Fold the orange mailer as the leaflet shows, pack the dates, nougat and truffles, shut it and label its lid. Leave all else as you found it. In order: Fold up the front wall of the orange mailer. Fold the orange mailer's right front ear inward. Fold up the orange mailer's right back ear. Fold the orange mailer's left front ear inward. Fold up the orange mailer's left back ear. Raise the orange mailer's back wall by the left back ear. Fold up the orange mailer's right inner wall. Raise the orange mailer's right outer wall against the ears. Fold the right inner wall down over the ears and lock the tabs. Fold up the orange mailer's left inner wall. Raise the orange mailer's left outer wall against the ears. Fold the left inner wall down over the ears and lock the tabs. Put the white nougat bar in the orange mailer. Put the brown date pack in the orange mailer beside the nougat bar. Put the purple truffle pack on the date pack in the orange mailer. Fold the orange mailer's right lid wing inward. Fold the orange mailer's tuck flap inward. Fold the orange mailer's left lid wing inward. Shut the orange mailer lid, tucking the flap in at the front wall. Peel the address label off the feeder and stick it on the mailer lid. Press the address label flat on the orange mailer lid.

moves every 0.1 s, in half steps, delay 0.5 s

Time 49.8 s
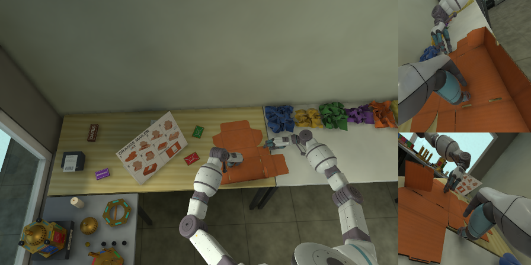C562 R611932458448585509415448498021t521527654i523583655m508554593e692875355 L552935427500600501407501464009t521463654i524423654m508445593e487878317

R496498499t501511498 L500494500t500499500i498493501
R485496496 Lt500498500i500503500
R479498494 Li501509499
R481504496t500496500 Li501509498
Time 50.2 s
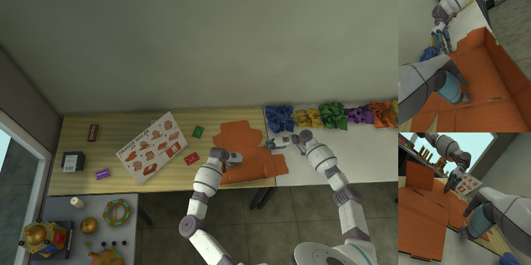C562 R612933458448585509415448498018t521530654i523583655m508554593e693876355 L552935427500600500407500464012t521465654i523419655m508445593e486878317

R482504497t500492501
R482504497 Li501503499
Rt500496501 L501512498i500501500
L501520498
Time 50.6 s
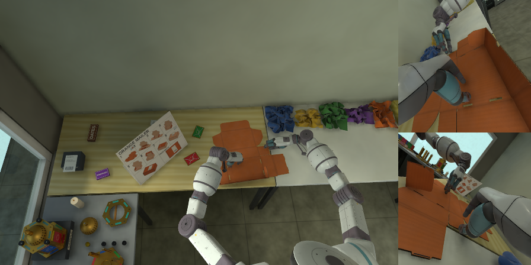C562 R610932458446584508416446497007t522541652i523583655m508554593e692876355 L552934427500600500407500464015t521464654i522412657m508445593e486878317

L501524498
Rt500498500 L498524499
Rt500499500 L498526499
Li500498500
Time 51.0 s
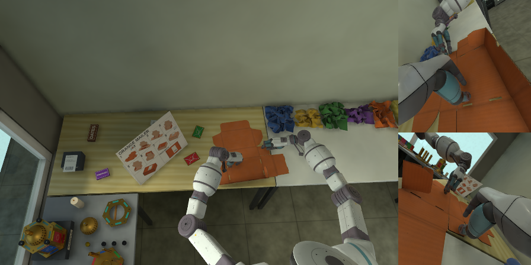C562 R607932457446584508416446497014t522534653i523583655m508554593e691877355 L552934427500600500407500464011t521464654i523420655m508445593e486878317

hold
R498504503 Lt500499500
R499504504
R503502510 Li500498501
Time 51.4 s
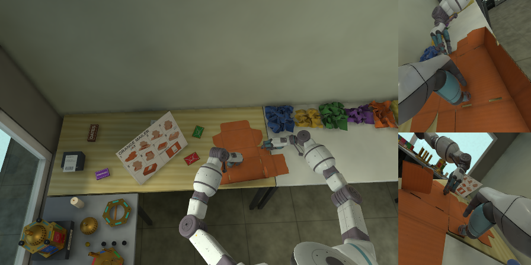C562 R607932457446584509416446497015t522533653i523583655m508554593e691877355 L552935427501600501407501464010t521464653i523422655m508445593e487878317

R509500514
R512500517t500498501 Li500497501
R512500517t500499500 Lt499498499i499497501
R514502515
R515504514 Li499496501
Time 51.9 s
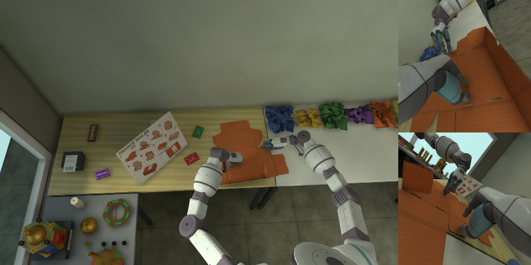C562 R607932457446584508416446497014t522534653i523583655m508554593e691877355 L552935427500600500407500464010t521464653i523422654m508445593e487878317

R511510508
R504516505 Lt500499500
R500514503 Li499495502
hold
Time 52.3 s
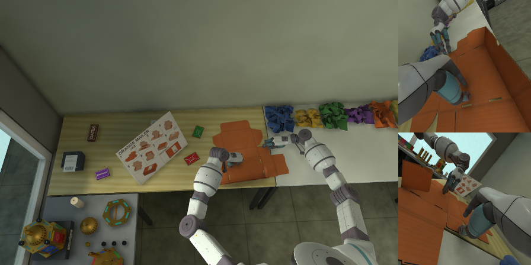C562 R610932459446584508416446497016t522533653i523583655m508554593e689875356 L552935427501600501407501464009t521463653i523422654m508445593e487879317

hold
Rt500498501 Li499494501
Rt500497501 Lt500501500i499493501
R490508503
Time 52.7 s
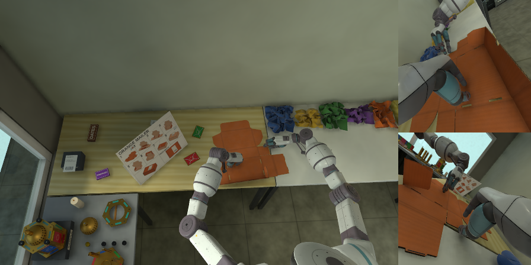C562 R612933460446584508416446497014t521534653i523583655m508554593e688875357 L552935427501600501407502464009t521463653i523422655m508445593e487879317

R484508501t500496501 Lt500501501i498492502
R480508500e496500502 Lt500502501
R481508498t500496501e499500502
R483510500t500497501 Li499492502
L498526499i499491502
Lt501503501
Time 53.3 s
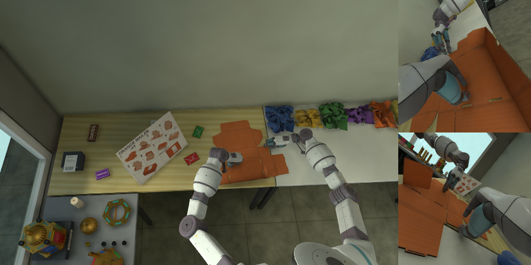C562 R611933460446584508416446497014t521535653i523583655m508554593e688875357 L552935427502600501407502464008t521462653i523422654m508445593e487879317

Rt501501500
Rt502502500 Li499490501
R490514500t502503500
R488512499
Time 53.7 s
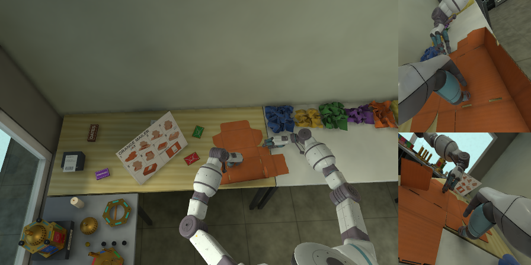C562 R609932460447584509415447497018t520530654i523583655m508554593e688875357 L552935427501600501407502464008t521462653i523423655m508445593e487879317

R488504499t502504499 Lt501504500
R487492500t503505499 Li498490502
R487484500
R490478500t504509499
R490486500t504511498 Lt500503501
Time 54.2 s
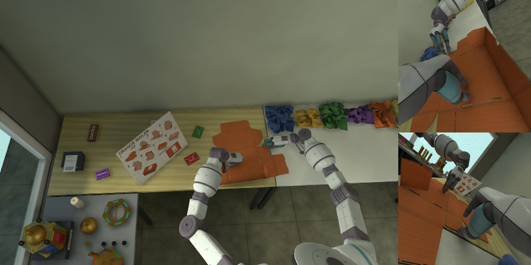C562 R609932460447584509415447498019t520529654i523583655m508554593e689875357 L552935427501600501407501464008t521462653i523421654m508445593e487879317

R490498500t504512498
Rt504513498
Rt504513498 Li498489502
R488504499t505514498
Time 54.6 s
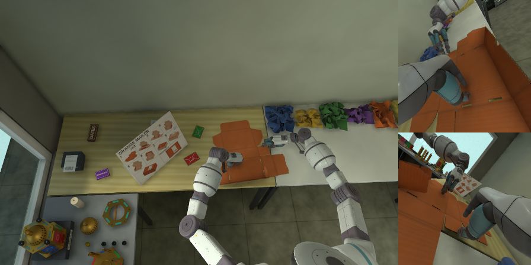C562 R608929460447584509415447497022t520526654i523583655m508554593e691874357 L552935427501600501407501464010t522464653i523421654m508445593e487879317

R484490498t505515498
R475474496 Lt499502500
R465468497t505516497
R459472495t505516497 Lt499501500
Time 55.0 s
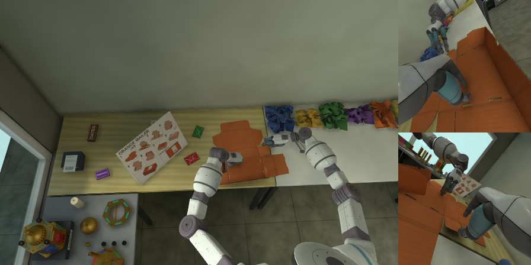C562 R609928460447584509415447497020t520528654i523583655m508554593e691874357 L552935427501600501407501464010t522464653i523421655m508445593e487879317

R455480494497498500500t505514497e498494506 Li498488502
R450488493497500498500e497492508
R454488498499500494500t503500500e497490508
R455490497500500493500t502497501e494492508 Lt499500501
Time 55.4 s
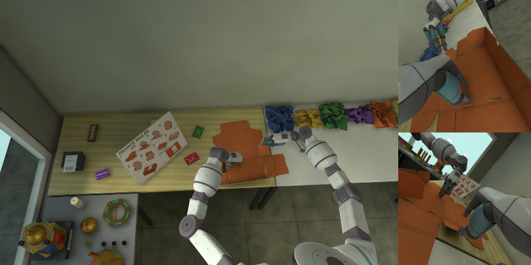C562 R607922459447584509415447497017t521531654i523583655m508554593e693873357 L552935427501600501407501464011t522465653i523421655m508445593e487879317

R455494497499500492500t500495501e491492508
R455498497499502492500t499494501e487490510
R455506497500502490500t498494501
R457514498500500490500t498495501
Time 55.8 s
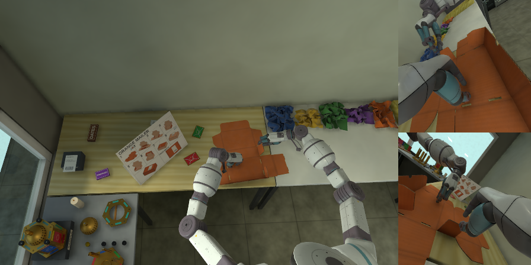C562 R597917458449586508414449497004t525544651i523583655m508554593e692871358 L552935427501600501407502464011t521464653i523420655m508445593e487879317

R458522496499500492500t498495501
R460528497499500494500t498496501 Li498490502
R466532499
R470536500
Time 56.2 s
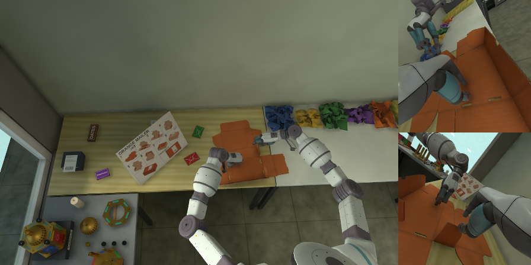C562 R589916457455589509411455498011t524537652i523583655m508554593e690869360 L552935427501600500407501464010t521463654i523420655m508445593e487879317

R476540499t499498500 Lt499501499
R482542501t499499500
R489530502
hold
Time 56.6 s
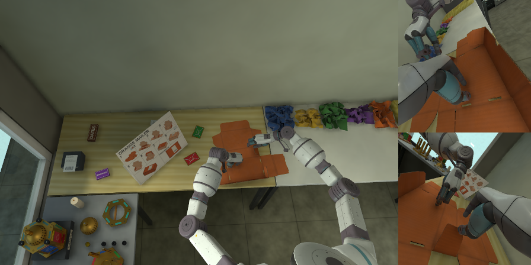C562 R581921455459591509409459498016t522533653i523583655m508554593e685869362 L552935427501600500407501464010t521463654i523420655m508445593e487879317

Lt500499500
Lt501499500
Rt500501500
hold
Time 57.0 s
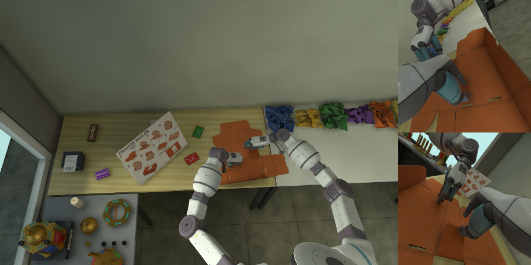C562 R577928455459591508409459498017t521531653i523583655m508554593e680873361 L552935427502600501407502464010t521464653i523421655m508445593e487879317

R502502501
R514492485500500497500e538490496
R527480468500500493500t501501500
R533476455499500492500
R531478451497500490500 L500522500
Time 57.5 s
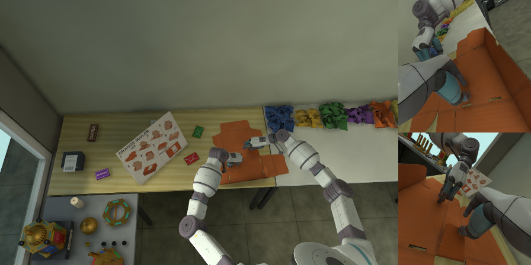C562 R577927455459591509409459498016t521532653i523583655m508554593e680873361 L552935427502600501407502464010t521463653i523421655m508445593e487879316

R528484449497500490500 L500510500
R523486450497500488500t500503499i500499500 L500492500i498489502
R508504456496500479500t500506500i500496501 L502476501
R495516466491500471500t500505500i500496500e499458522 L500458497500498503500t500501500i500498499
